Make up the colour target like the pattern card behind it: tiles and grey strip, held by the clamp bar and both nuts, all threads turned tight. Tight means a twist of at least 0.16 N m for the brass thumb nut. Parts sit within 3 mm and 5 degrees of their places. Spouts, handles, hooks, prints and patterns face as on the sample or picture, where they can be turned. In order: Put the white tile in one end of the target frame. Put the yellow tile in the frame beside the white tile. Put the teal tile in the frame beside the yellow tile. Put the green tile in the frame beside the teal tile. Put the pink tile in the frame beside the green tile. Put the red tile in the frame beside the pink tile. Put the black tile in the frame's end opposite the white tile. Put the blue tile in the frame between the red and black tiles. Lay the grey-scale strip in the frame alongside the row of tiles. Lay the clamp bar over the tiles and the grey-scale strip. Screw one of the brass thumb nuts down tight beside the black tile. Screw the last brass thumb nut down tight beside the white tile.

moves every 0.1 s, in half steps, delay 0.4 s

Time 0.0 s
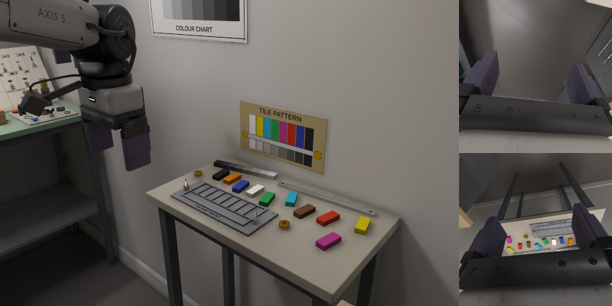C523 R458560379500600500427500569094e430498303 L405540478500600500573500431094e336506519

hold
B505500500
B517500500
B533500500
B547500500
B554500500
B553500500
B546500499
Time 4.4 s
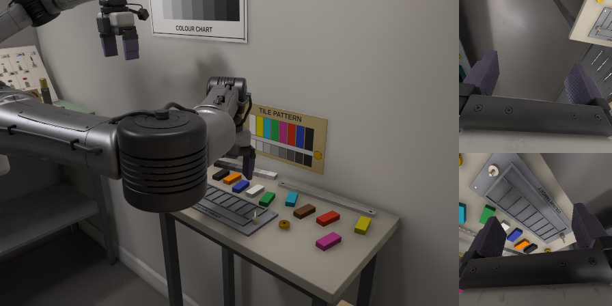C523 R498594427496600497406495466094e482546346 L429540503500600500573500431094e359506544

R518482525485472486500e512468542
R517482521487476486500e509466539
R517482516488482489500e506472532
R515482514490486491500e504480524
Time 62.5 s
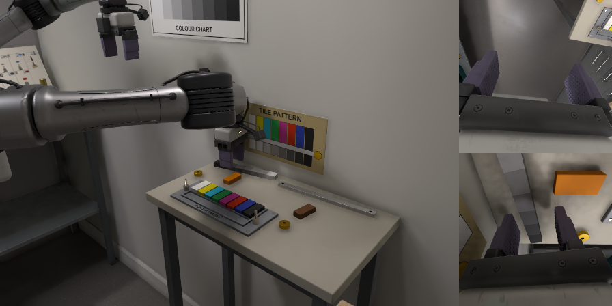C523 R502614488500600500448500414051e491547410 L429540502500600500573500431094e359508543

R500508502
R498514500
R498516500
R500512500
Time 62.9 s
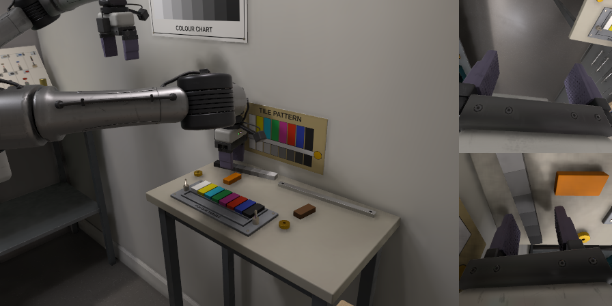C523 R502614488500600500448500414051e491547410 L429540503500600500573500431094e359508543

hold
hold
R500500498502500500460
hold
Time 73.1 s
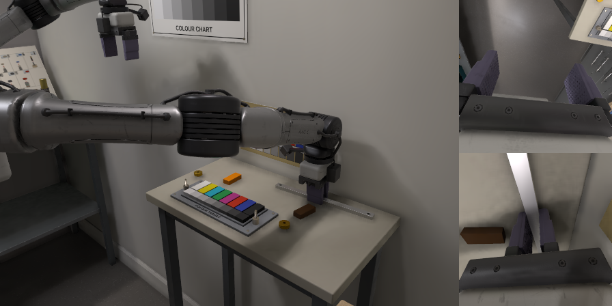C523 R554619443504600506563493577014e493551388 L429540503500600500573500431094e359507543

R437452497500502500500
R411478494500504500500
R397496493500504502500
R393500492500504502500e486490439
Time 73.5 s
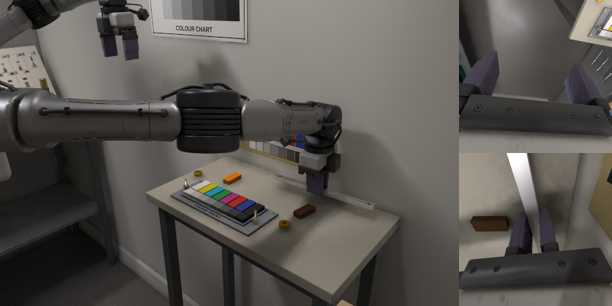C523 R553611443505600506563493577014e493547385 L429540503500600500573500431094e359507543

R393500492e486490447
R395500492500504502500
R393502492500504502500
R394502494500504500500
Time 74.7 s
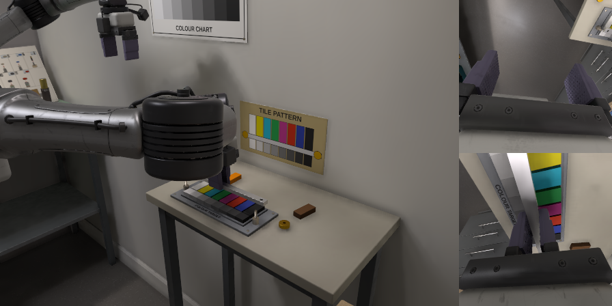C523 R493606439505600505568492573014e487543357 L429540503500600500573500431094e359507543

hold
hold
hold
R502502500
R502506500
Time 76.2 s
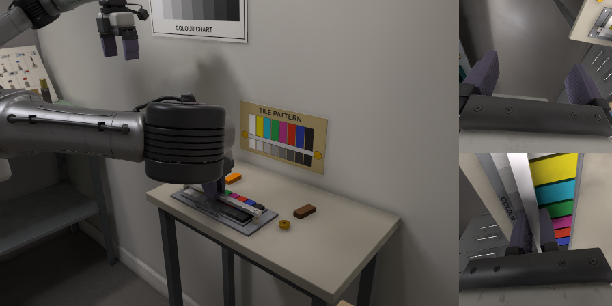C523 R491612439505600505569493572014e487545357 L429540503500600500573500431094e359507543

hold
hold
hold
hold
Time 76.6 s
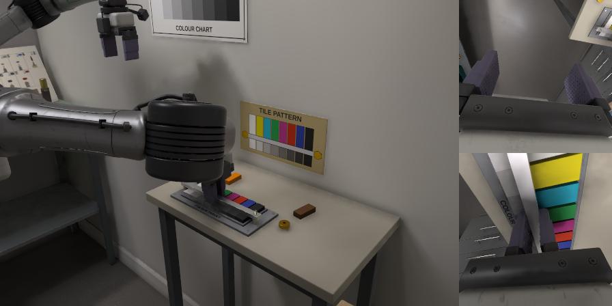C523 R491614439505600505569493572014e488545358 L429540503500600500573500431094e359507543

R500502500500500500510
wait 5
R500490498
R501472496498498500500
R513460491498480500500
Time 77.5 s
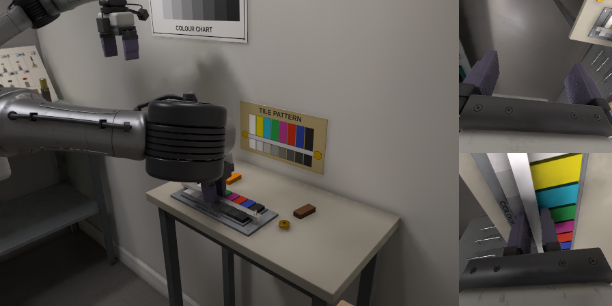C523 R491614439505600505569493572022e488545358 L429540503500600500573500431094e359507543

R532460481496454499500
R548472473496434499509
R553486468496424499500
R554496466494422499500
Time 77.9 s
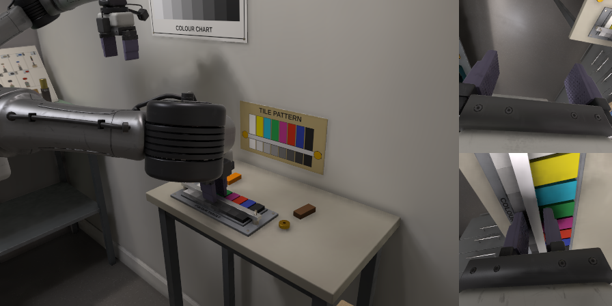C523 R491611439505600505568493573024e487544357 L429540503500600500573500431094e359507543

R554500466494422499500
R553500468496422501500
R554500466496422501500e494496490 Le500500498
R554500466496422499500e496494493
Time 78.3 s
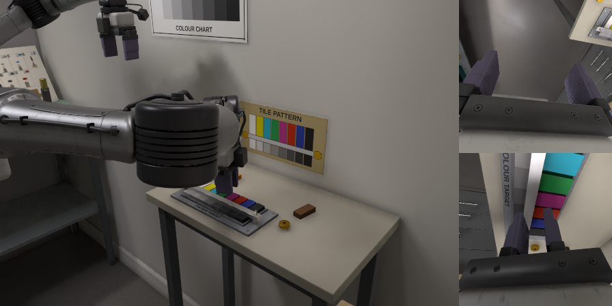C523 R500605433504600504530495595024e485544352 L429540503500600500573500431094e359507543

R554500466498422500500
R551502467498422501500
R553504468496422501500
R548514471498428501500
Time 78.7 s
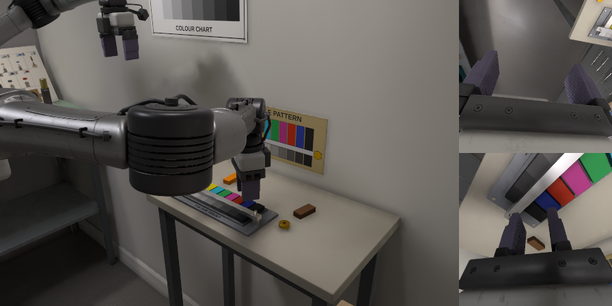C523 R512605426502600502473498596033e484544349 L429540503500600500573500431094e359507543

R539530477498442500500
R525542483498460500500
R510540492
R502530499
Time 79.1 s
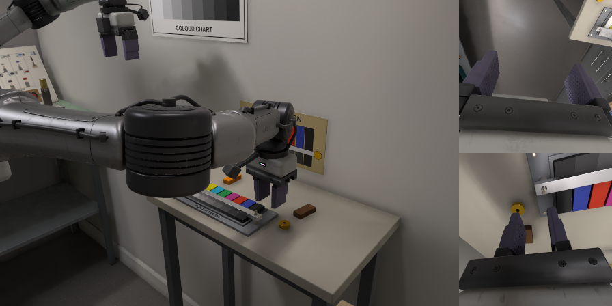C523 R524605419500600501424500565033e484544349 L429540503500600500573500431094e359507543

hold
R500502500
hold
hold
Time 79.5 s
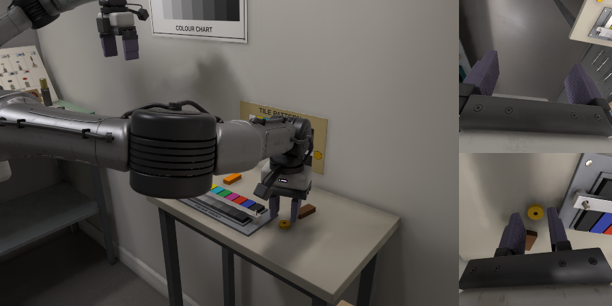C523 R530613415500600500408500540033e484546350 L429540503500600500573500431094e359507543

R500504502
R500508502
R500514500
R500518500
R498518500e503498505
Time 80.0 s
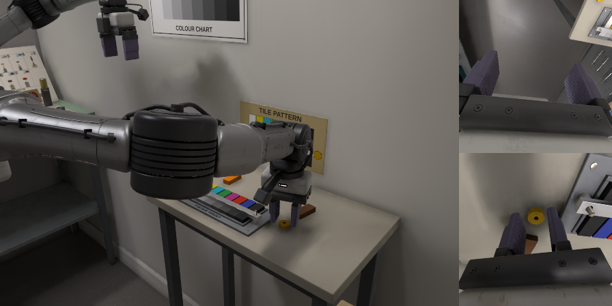C523 R530615415500600500408500540033e484546350 L429540503500600500573500431094e359507543

R498512500
hold
R500502500
R500500500500500500479
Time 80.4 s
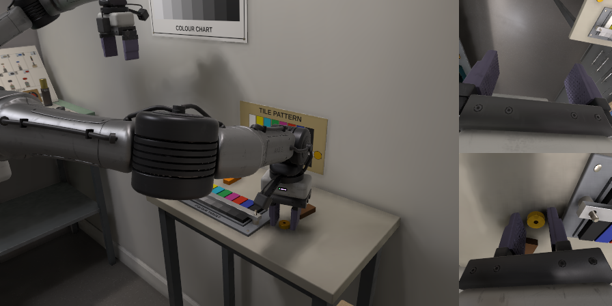C523 R530617415500600500408500540033e485547351 L429540503500600500573500431094e359507543

hold
hold
hold
hold
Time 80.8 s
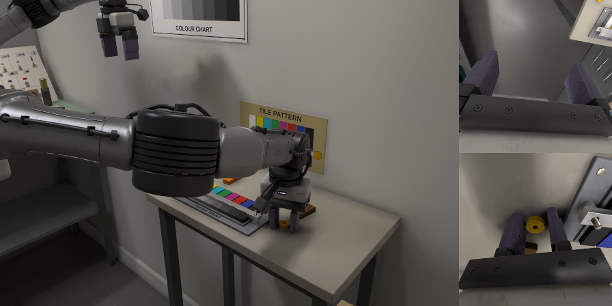C523 R529619415500600500408500540033e485547352 L429540503500600500573500431094e359507543

hold
hold
hold
R500478500
R500454500500496500500
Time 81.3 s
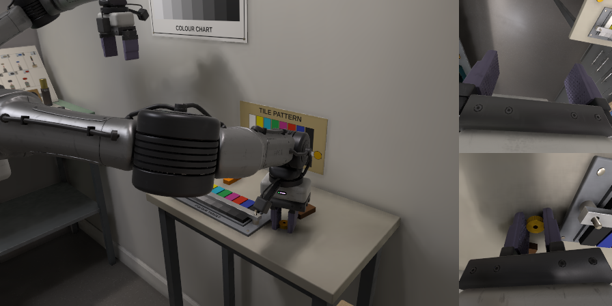C523 R529619415500600500408500540023e485547352 L429540503500600500573500431094e359507543

R498442501500476500500
R491446502500454500500
R487464503500430500500
R485482502500414502500
R483494502500408502500
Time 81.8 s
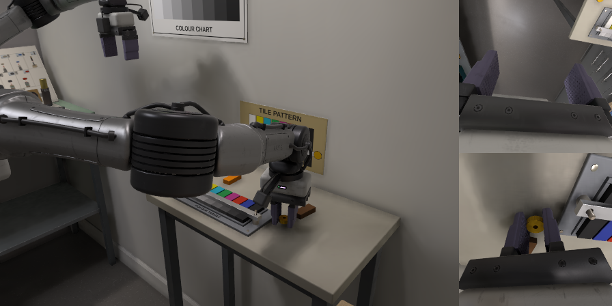C523 R529613415500600500407500537022e484545350 L429540503500600500573500431094e359507543

R483496504502404500500e496496493 Le500500498
R483498502500404500500e496494493
R483498502500404500500e496498493
R483498502500404502500e497500495
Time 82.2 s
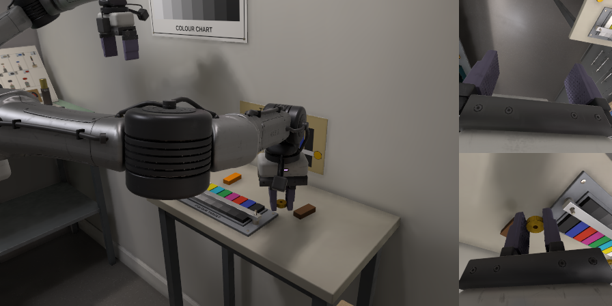C523 R527606415500600500400500492022e483545348 L429540503500600500573500431094e359507543

R481500501500404502500e497500495
R483500502500404500500
R483500504502404500500
R483502504500404500500
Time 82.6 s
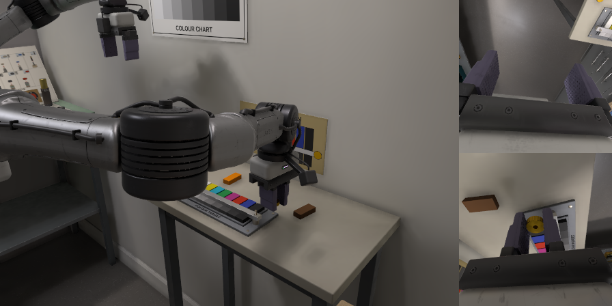C523 R523605416500600500430500428022e483544347 L429540503500600500573500431094e359507543

R483502502500406500500
R483504502500406502500
R483504502500408502500
R485508501500424500500
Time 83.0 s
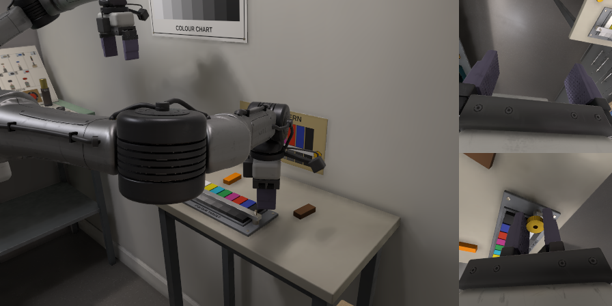C523 R519605417500600500495500400022e482544345 L429540503500600500573500431094e359507543

R490510500500444500500e497498497
R496506501502470500500e498496500
R500502502502490500500
R500500500
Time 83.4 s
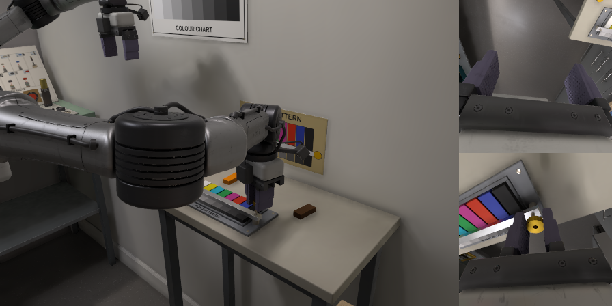C523 R515606417500600500561500421022e481545345 L429540503500600500573500431094e359507543

hold
hold
R502502500
R501504502
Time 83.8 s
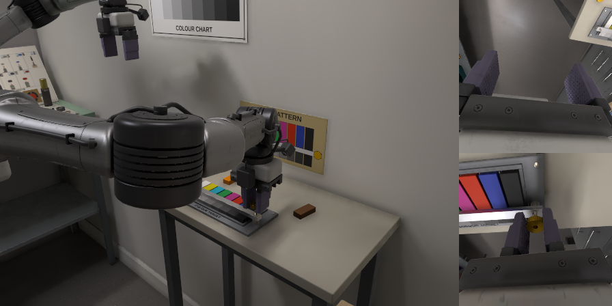C523 R514607417500600500580500440022e481545344 L429540503500600500573500431094e359507543

R500508502
R500508500
R500510500
R500510500
R500510500
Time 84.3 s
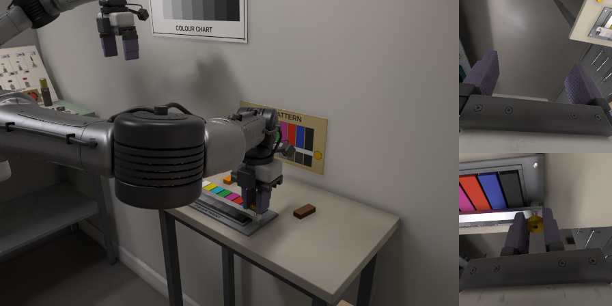C523 R514608417500600500580500439022e481545344 L429540503500600500573500431094e359507543

R500508500
hold
hold
R500502500498544500500
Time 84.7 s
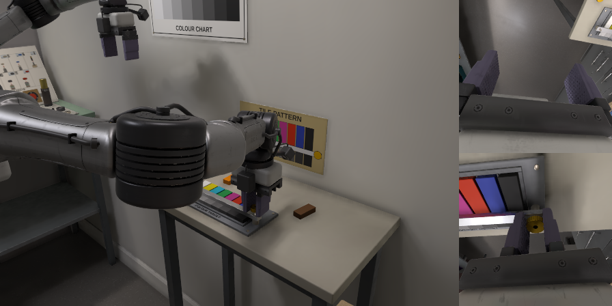C523 R514610417500600500580500439022e482545345 L429540503500600500573500431094e359507543

R500502500498590500500
R500502500498608500500
R500502500498610500500e501496502 Le500502500
R500502500498610500500
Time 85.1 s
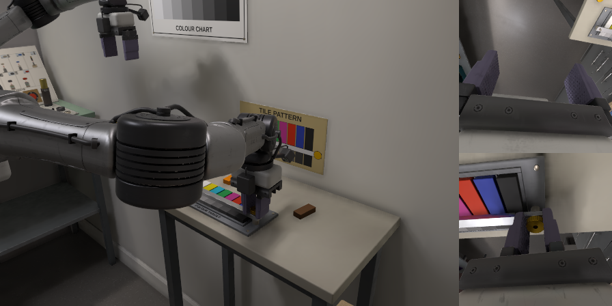C523 R514611417500600500580500439022e482546345 L429540502500600500573500431094e359507543

R500502502498610500500
R500502502498610500500
R500502502498610500500
R500502502498610500500
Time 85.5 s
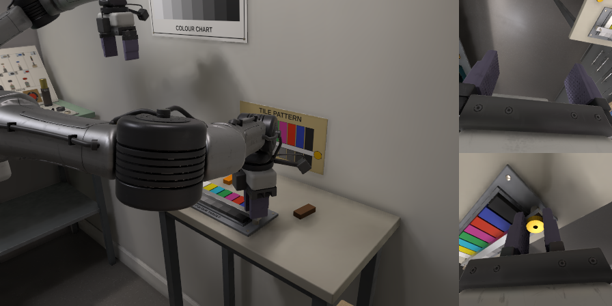C523 R514611417500600500518500402022e482546345 L429540503500600500573500431094e359507543

R501502502498610500500e501494504 Le500500500
R501502502498610500500
R501502502498608500500
R501502502500610500500
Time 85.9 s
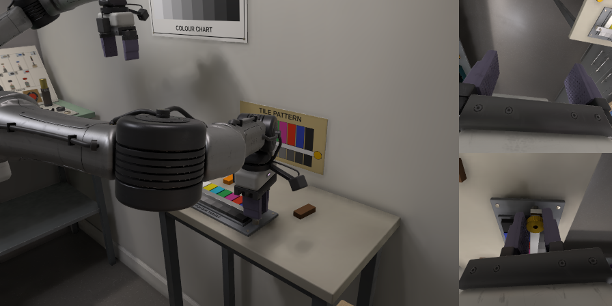C523 R514611417500600501441500419022e481546345 L429540502500600500573500431094e359507543

R501502502500610500500
R501502502500610500500
R501502502500608500500e501494502 Le500500500
R501502502500608500500
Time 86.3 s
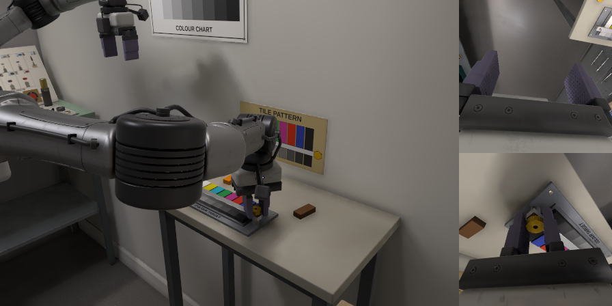C523 R514611417500600500401500488022e482546345 L429540502500600500573500431094e359507543

R501502502498610500500
R501502502498610500500
R501502502498610500500
R502502500499610498500
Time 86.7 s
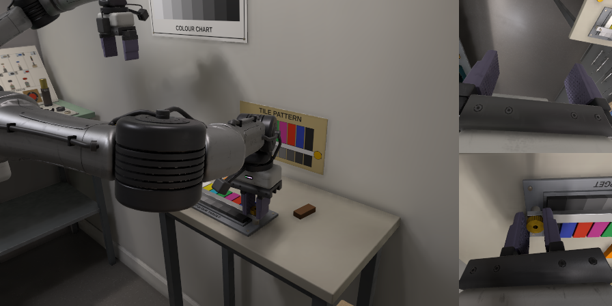C523 R514611417500600501424500564022e482546345 L429540502500600500573500431094e359507543

R502502500499610498500
R502502500498610500500e501494504 Le500500500
R502502500498608500500
R502502500498610500500
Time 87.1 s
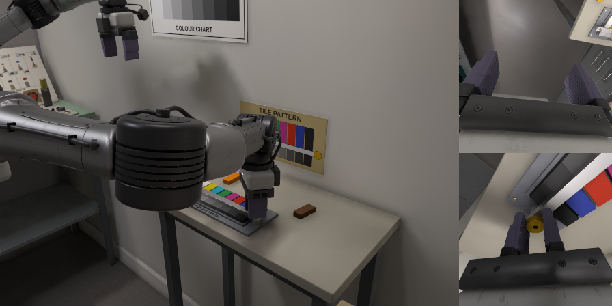C523 R514611417500600500495500600022e482546345 L429540502500600500573500431094e359507543

R502502500498610500500
R502502500498608500500
R502502500498602500500
R502500500498564500500
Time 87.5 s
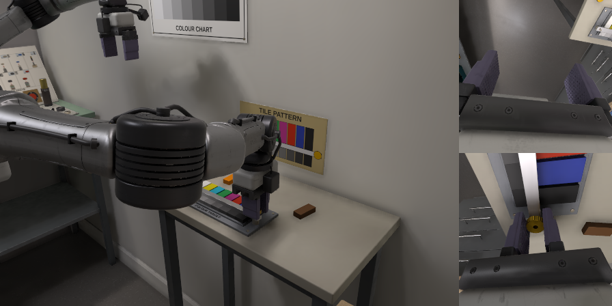C523 R514611417500600500569500572022e482546345 L429540502500600500573500431094e359507543

R502500500498524500500
hold
hold
R502502500500500500510
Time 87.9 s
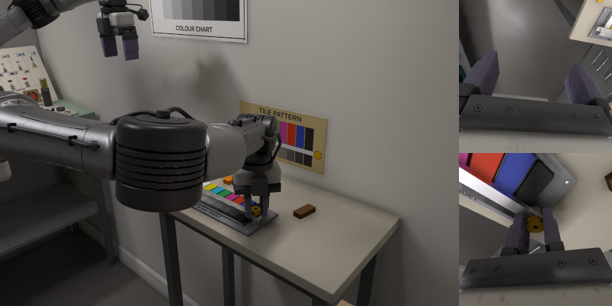C523 R514611417500600500600500501022e482546345 L429540502500600500573500431094e359507543

hold
hold
hold
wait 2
R500498500500492500500
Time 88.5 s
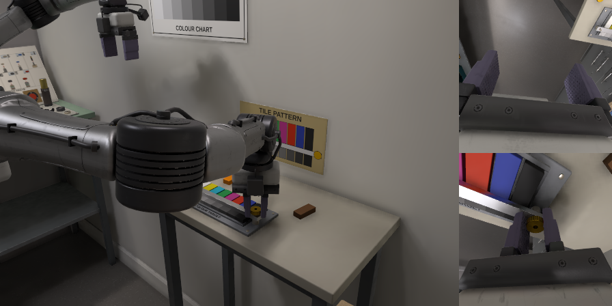C523 R514611417500600500599500489022e482546345 L429540503500600500573500431094e359507543

R500498500500452500500e501492502 Le500500500
R500500500500412500500
R500500500500392500500
R498500500500390500500
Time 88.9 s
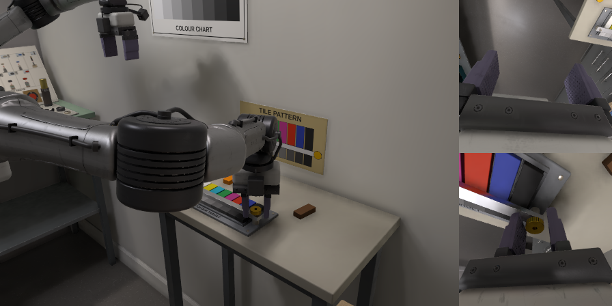C523 R514611417500600500599500490032e482546345 L429540503500600500573500431094e359507543

R498500500500388500500
R500500500500390500500
R500500500500388500500
R500500500500388502500e501494502 Le500500500
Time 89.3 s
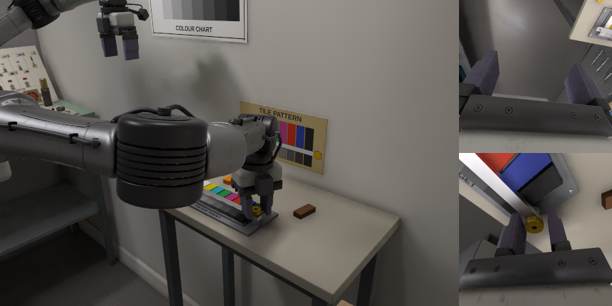C523 R514611417500600500590500543032e482546345 L429540503500600500573500431094e359507543

R500502500500388502500
R502498500500390500500
R500500500500390500500
R500500500500390500500
